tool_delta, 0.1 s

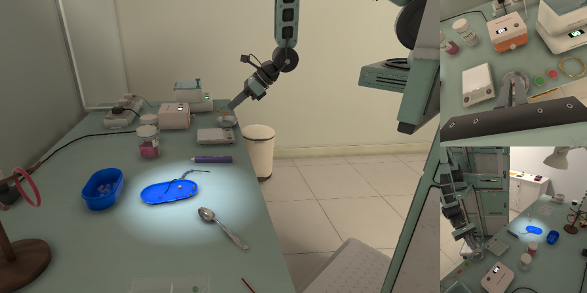R 36 287 909, -72 69 7, 9 0 100, 7. Camera 1016, -1 44 90, 100 1 0

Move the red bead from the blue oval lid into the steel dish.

R490500505500499500493
